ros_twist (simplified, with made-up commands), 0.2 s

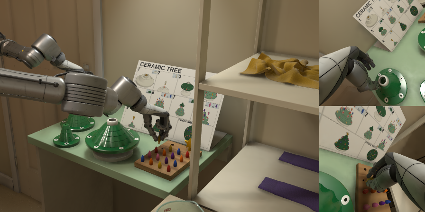R 773 -252 72, 7 -17 -98, 99 -13 9, 4, tips 17 40 134, 26 61 135, 6 60 135, -11 46 60. L 627 146 151, 0 0 -100, -100 -1 0, 43, tips 14 -21 134, 26 -80 136, 7 -80 135, -11 -43 71. Base. Camera 86 -1229 655, 54 76 -36, 82 -57 2

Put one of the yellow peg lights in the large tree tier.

right_twist: {linear: {x: -0.199, y: 0.021, z: 0.064}, angular: {x: 0.02, y: 0.02, z: -0.47}}
right_gripper: {position: 0.000}
right_thumb: {thumb_x: -0.002, thumb_y: 0.004, thumb_z: 0.005}
right_index: {index_x: 0.000, index_y: 0.000, index_z: 0.000}
right_middle: {middle_x: 0.000, middle_y: 0.000, middle_z: 0.000}
right_ring: {ring_x: 0.000, ring_y: 0.000, ring_z: 0.000}
left_twist: {linear: {x: -0.001, y: 0.002, z: 0.000}, angular: {x: 0.00, y: 0.00, z: 0.00}}
left_gripper: {position: 0.043}
left_thumb: {thumb_x: 0.000, thumb_y: 0.000, thumb_z: 0.000}
left_index: {index_x: 0.000, index_y: 0.000, index_z: 0.000}
left_middle: {middle_x: 0.000, middle_y: 0.000, middle_z: 0.000}
left_ring: {ring_x: 0.000, ring_y: 0.000, ring_z: 0.000}
cmd_vel: {linear: {x: 0.000, y: 0.000}, angular: {z: 0.00}}
